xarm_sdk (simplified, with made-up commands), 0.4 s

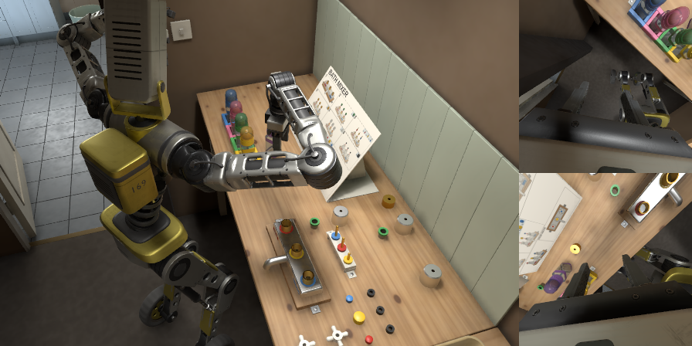R 332 -235 257, 0 1 -100, -93 -36 -1, 60. L 330 320 342, -1 0 -100, -14 -99 0, 60. Base. Camera -417 -860 1076, 52 50 -69, 67 -74 -3
right.set_servo_cartesian([331.9, -235.3, 257.0, -179.7, 0.2, -69.2])
right.set_gripper_position(461)
left.set_servo_cartesian([330.1, 319.9, 342.2, 179.9, 0.4, -8.0])
left.set_gripper_position(461)
base.move(0.0, 0.0, 0.0)

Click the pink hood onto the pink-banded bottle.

right.set_servo_cartesian([330.0, -240.5, 252.2, -180.1, 0.0, -68.7])
left.set_servo_cartesian([330.3, 320.2, 342.1, 179.9, 0.4, -8.0])
